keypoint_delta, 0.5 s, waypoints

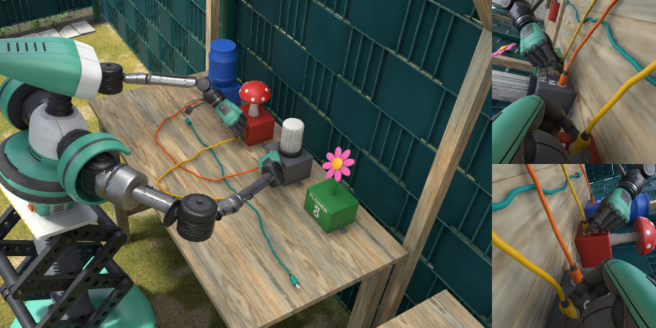R 166 1192 1334, 48 77 41, -52 -13 84, 7, tips 19 32 124, 17 64 127, 6 45 62, -10 43 56, -22 42 51. L 46 1191 1548, 54 83 14, -43 13 89, 7, tips 21 -33 124, 17 -65 126, 6 -45 62, -10 -43 56, -22 -42 51. Base. Camera 1235, 4 65 76, 100 -5 0

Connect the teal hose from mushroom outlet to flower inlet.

R479463503521498466506506491t496489500i499508499m500499511r500496507l501497507 L492463480480500536493507508t495512500i499492499m500501512r500504507l500502507 B499500500
